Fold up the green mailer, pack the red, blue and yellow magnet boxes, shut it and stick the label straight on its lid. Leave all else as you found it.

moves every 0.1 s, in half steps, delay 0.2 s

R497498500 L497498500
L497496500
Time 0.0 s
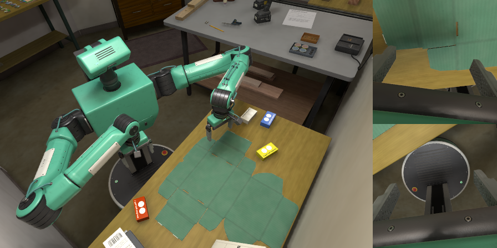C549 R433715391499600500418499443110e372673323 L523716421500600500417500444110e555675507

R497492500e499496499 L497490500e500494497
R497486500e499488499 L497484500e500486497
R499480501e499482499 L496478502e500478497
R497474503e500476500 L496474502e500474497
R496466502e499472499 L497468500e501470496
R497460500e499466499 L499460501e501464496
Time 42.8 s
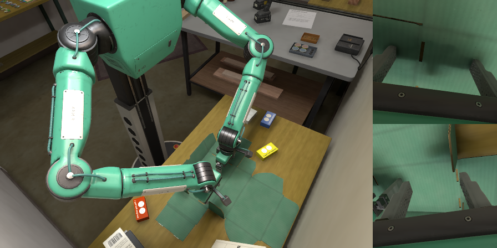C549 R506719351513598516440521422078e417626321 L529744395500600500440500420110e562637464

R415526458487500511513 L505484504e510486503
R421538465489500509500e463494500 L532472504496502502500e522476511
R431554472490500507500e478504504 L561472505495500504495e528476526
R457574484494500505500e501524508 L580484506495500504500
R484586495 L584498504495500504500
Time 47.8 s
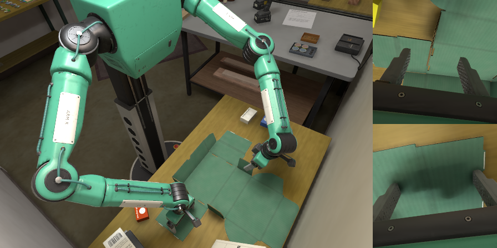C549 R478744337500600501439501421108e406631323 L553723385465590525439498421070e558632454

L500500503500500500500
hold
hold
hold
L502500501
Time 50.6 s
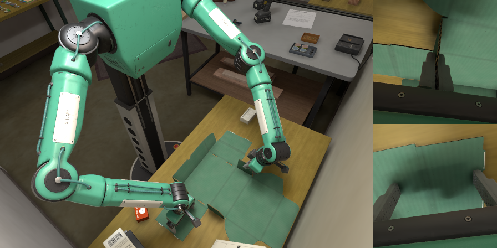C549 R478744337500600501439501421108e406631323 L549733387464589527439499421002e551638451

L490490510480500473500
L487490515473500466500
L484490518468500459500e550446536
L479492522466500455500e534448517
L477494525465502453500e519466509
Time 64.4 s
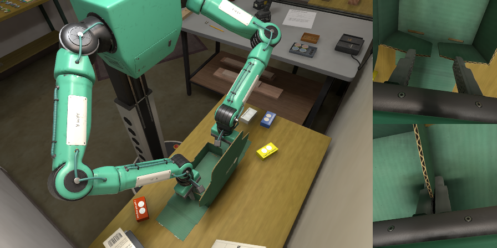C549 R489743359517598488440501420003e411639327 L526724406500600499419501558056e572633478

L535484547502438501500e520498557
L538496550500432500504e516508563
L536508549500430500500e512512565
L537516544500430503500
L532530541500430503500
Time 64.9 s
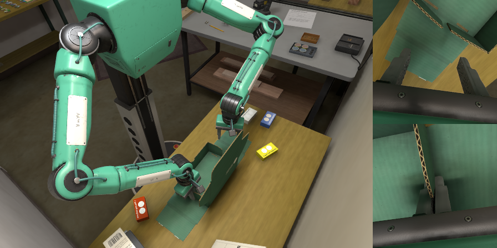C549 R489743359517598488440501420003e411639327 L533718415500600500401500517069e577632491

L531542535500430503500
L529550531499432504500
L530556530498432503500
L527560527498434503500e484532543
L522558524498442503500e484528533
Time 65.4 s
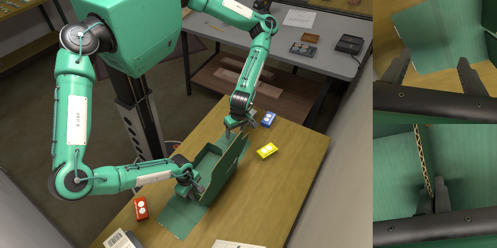C549 R489743359517598488440501420003e412639327 L542727426498600499413497451069e576639507

L514550515499466502500e485524517
L504540505e488518499
L498528499500498500500
L498520499
L500510500
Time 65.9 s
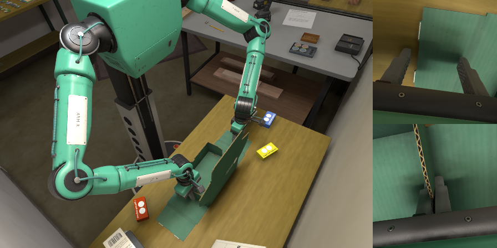C549 R489743359517598488440501420003e411639327 L548741432497600496440495421069e572647514

L500508500
hold
hold
L495504494
L489502487
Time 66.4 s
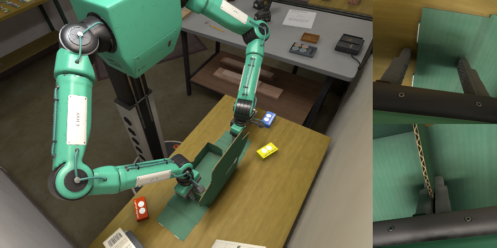C549 R489743359517598488440501420003e412639327 L547744431497600497440496420069e571648513

L487500483496502502500
L486500485
L490496490496502502500
L493488492494502505500
L493474492492500507500
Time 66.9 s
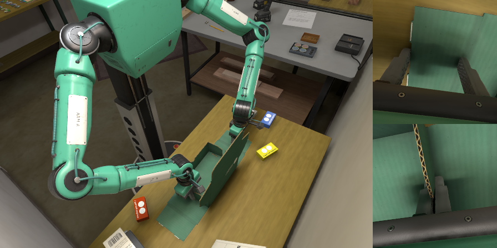C549 R489743359517598488440501420003e412639327 L546744429498600497440496420071e570649511

L491462489491500506500
L484450481489502509500
L478444472487502511500e512482507
L468446459490500507500e509486487
L465454457491500506500
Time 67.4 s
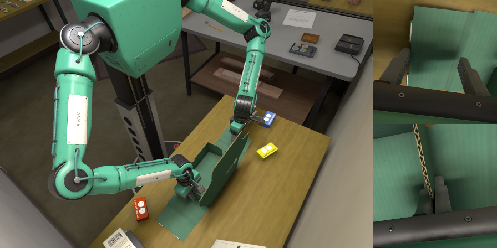C549 R489743358517598488440500420003e411639327 L545737428494599491440489421071e572646515

L490484490490502507500
L522516531490502507500
L529536541491500506500
L519546529494500505500
L513548517495500504500
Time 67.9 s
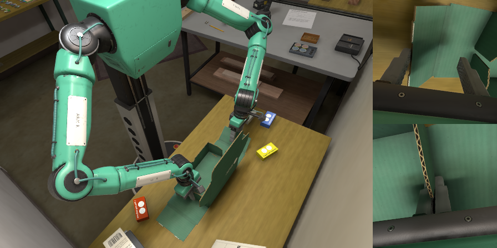C549 R489743358517598488440501420003e412639327 L544730426489598485441481422069e574643518

L509546511496500502500
L496528495496500502500
L484506481495500504500e497506483
L487486481493500507500
L491472486489500509500
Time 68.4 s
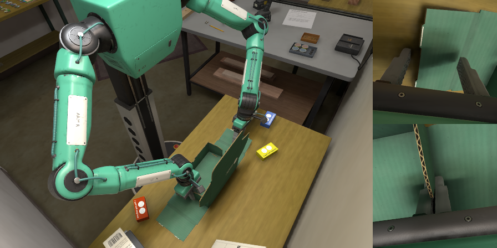C549 R489743358517598488440501420003e411639327 L547741430485597480441475423069e571647523

L488458486490500507500
L481452479496500502490
L476460472510500493500
L468474469525500483476
L465498467540500472500
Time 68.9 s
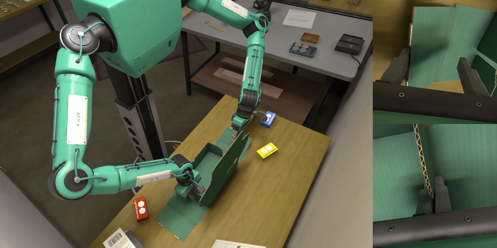C549 R489743358517598488440500420003e411639327 L543733426480594473443467425064e572645524

L467516471550500462483e479514349
L481518486553502457500e469508349
L496514499552502459490e460506367
L497510500545500466500
L494504495533500475500
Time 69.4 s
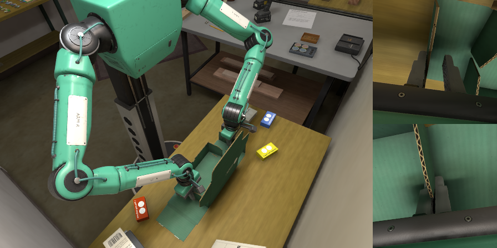C549 R489743358517598488440501420003e411639327 L537732419504600505440506420024e569647493

L495502496518500486500
L497500500506500495486
hold
hold
hold
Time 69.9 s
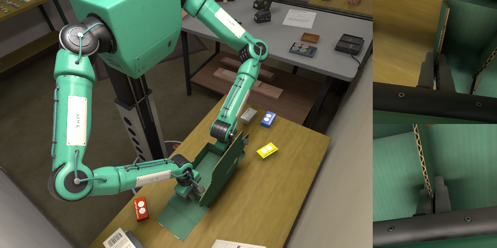C549 R489743358517598488440501420003e412639327 L536734418526590535446544428002e561649475

L497490498501500498500
L495478494504498498500
L493464490
L489454487
L485450479
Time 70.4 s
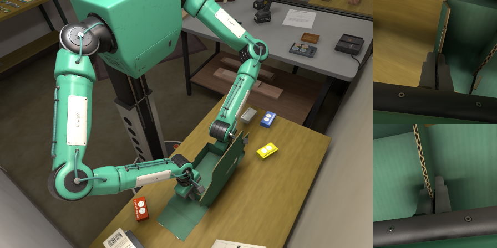C549 R489743358517598488440501420003e411639327 L535732418528589537447546429002e561648474

L480450473e502478477
L476456468
L475464467
L477474471
L480484476
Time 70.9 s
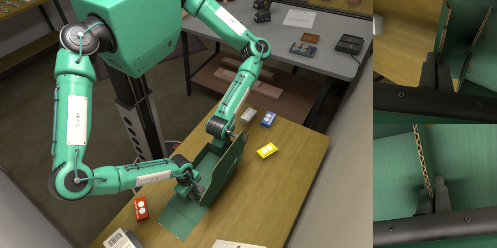C549 R489743358517598488440501420003e411639327 L532720414528589537447546429002e561643469

L489492485
L496498495496500502528
L505494506490500507500
L513490517481500513537
L525484533467500525500
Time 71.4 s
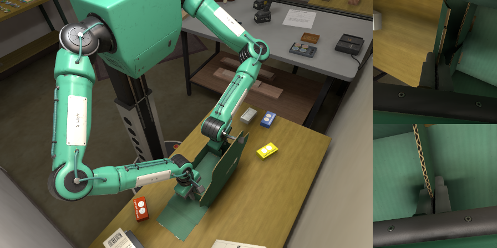C549 R489743358517598488440501420003e411639327 L528715408527589537447546429003e559643464

L534482545454500536500
L542486558446500540500e564488687
L546492563446500540487e543484699
L542504555456500533500e518488669
L534518545471498523476
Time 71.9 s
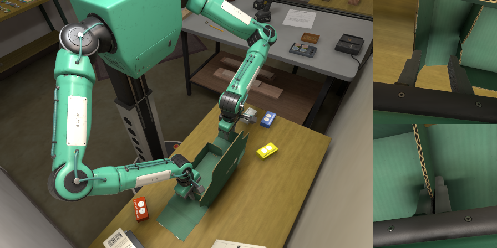C549 R489743358518598488440501420003e411639327 L535712418503600504440505420040e574641497

L530524537478498521500
L527530534479500522485
L516556522476498530500
L504582505476498537500
L494592488480496530500
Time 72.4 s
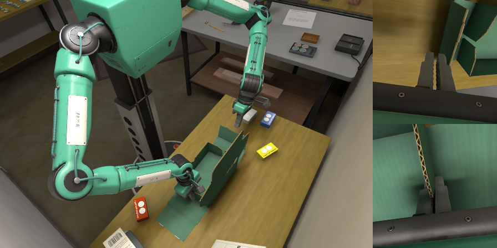C549 R489743358517598488440501420003e411639327 L545716430478594474444466424000e575639532

L483586473485496521500
L469560460491498513500e478546462
L461532452e488530452
L464504454502502494500
L468486462508502486500
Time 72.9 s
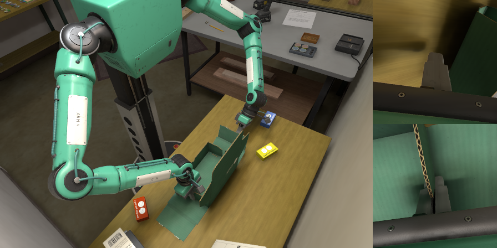C549 R489743358517598488440501420003e411639327 L543737428457580459457442431000e567652532

L475470467513502482500
L471464464512502484500
L477458471504500495500
L481456479493498510514
L490464490486498519500
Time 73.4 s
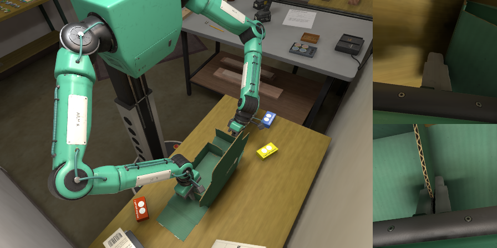C549 R489743358517598488440500420003e411639327 L534734416465587465451451428000e569651520

L497474498481498523535
L498482496479496519500
L495484489482496514522
L484488478e497506490
L474490468500500500511e505500466
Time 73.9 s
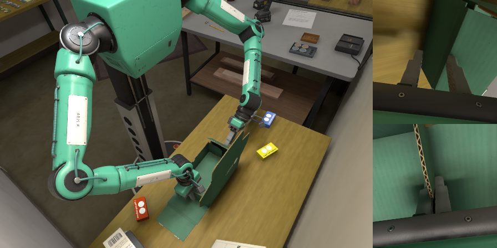C549 R489743358517598488440500420003e411639327 L531725413454575453461435435035e567652525

L471496464510502493500e507498446
L473502466518504486506
L477506471521504478500
L481508479522504474488
L491510486517502470500
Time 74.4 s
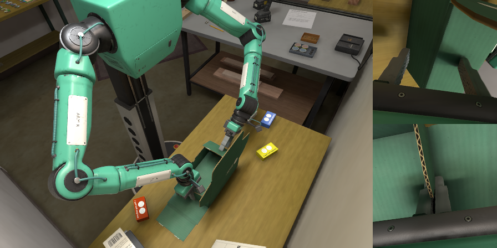C549 R489743358517598488440500420003e411640327 L525724405455578456459438433072e568652515

L497516490514502463479
L506530495516500455500
L514540495515498449487
L518542496512494449500
L518540493509494454497
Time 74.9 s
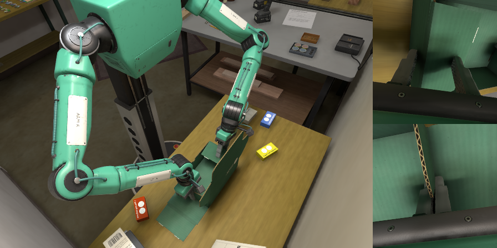C549 R489743358517598488440501420003e411640327 L524728401483594471442467425051e567652499

L512522497506496472500
L506508499
hold
hold
L506506502503498485500
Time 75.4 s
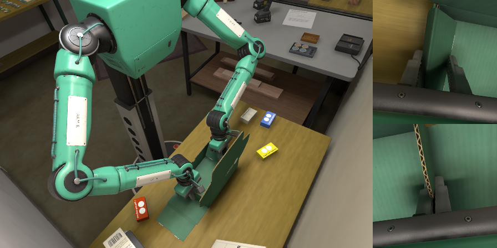C549 R489743358517598488440501420003e412640327 L527735399515596478439492421036e562655489

L512512501507494470497e481504464
L516514499507492466500e476506458
L517514500506492468492e475510462
L513512502502494480500
L509510501500498493492
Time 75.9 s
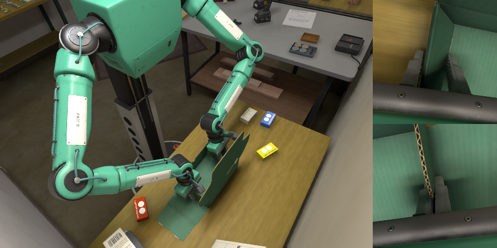C549 R489743358517598488440501420003e412639327 L528736399529594481440502420033e559656483

L507510500497500500500
L507510500494502501492
L509508501493502502500
L508506503493502502492
L509504504494502501500
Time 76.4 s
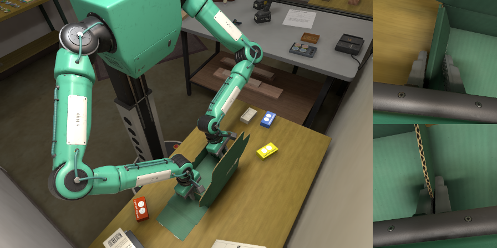C549 R489743358517598488440500420003e412640327 L530737400537591480441506419023e559656483

L509502504496502502492
hold
L506500505498500499494
hold
L505498504501498498500
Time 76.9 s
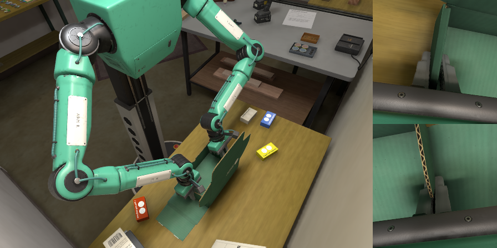C549 R489743359517598488440501420003e412640327 L531738400533591474439499421014e560656487

L502498504501498498495
hold
hold
hold
L502498501500498500496
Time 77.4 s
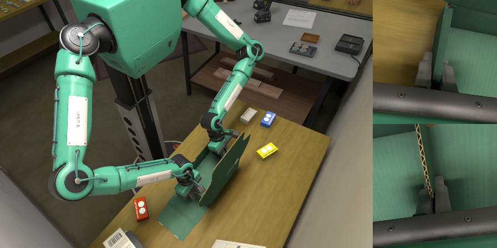C549 R489743359517598488440501420003e412640327 L531738400533591474439500421010e560656487

hold
hold
L503514500499500502506
L503530500e492508497
L502540501e488512496
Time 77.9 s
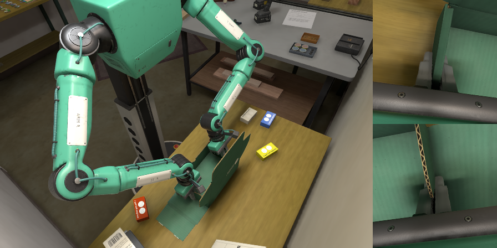C549 R489743359517598488440501420003e412640327 L531738400534591475439501421008e560656487

L502546501499498502506e486516499
L502544501
L502540501500500503500
L502540501
L503538500
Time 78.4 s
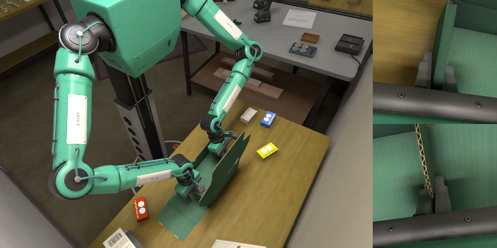C549 R489743359517598488440500420003e412640327 L531741400534590474439500421010e559657486

hold
hold
hold
R493506500500500503513 L503530500498498499490
R493488500500500503528 L503524500
R486450502 L503522500
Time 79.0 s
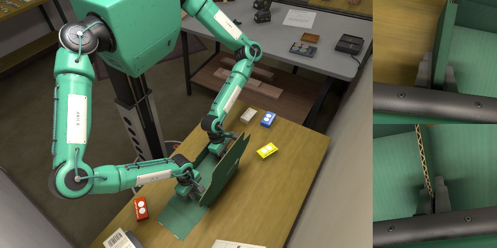C549 R489743359517598487440500420003e412640327 L531741400533591475439500421009e559657486

R481414506500500500523e474454478
R476404505e469446478
R475412494503500502514e464448481
R467440464509500509500e457448484
R458476432513500512510e452450488
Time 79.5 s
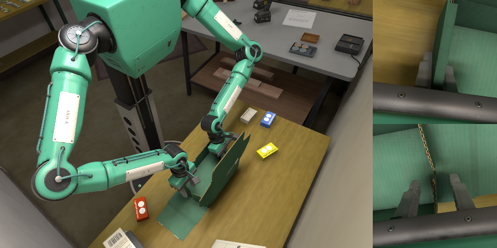C549 R485725359517598488440500420054e406631323 L531741400533591475439501421009e559657486

R456504418515500513500
R457524419513500512500
R463546431513500509500
R470566443510500507500
R475574457506500505500
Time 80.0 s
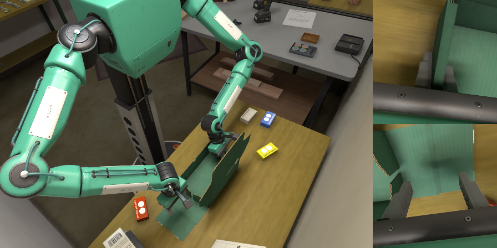C549 R474724340506600499440503420068e394620321 L531741400533591475439501421009e559657487

R482570467503500502500
R490556483e522522504
R498540496
R503526500
R500518503
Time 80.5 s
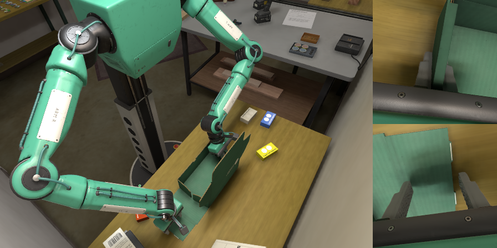C549 R468742331503600504440505420068e396625322 L531741400533591475439501421009e559657487

R502508501
hold
hold
R506502509
R510500517503502500500
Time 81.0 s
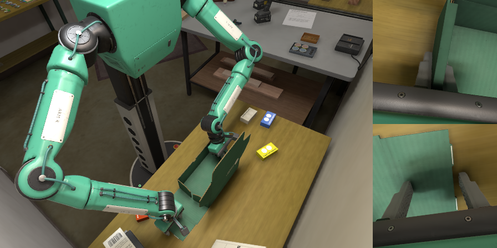C549 R468744331503600503439504421068e398627322 L531741400533591475439501421009e559657486

R513500519503502500503
R509498514
R507494510
R507486510504500495500
R509474511507500493500
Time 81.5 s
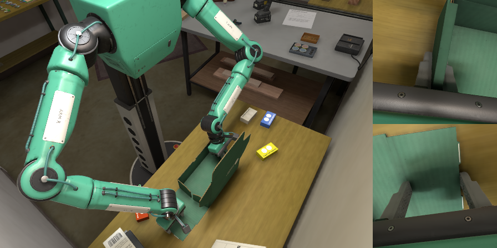C549 R470744333502600504439504421072e399628323 L531741400533591475439501421009e559657486

R509464514510500493500
R516452522511500491500
R522446531511500491500
R533448544510500493500
R536458546509500494500e506488495
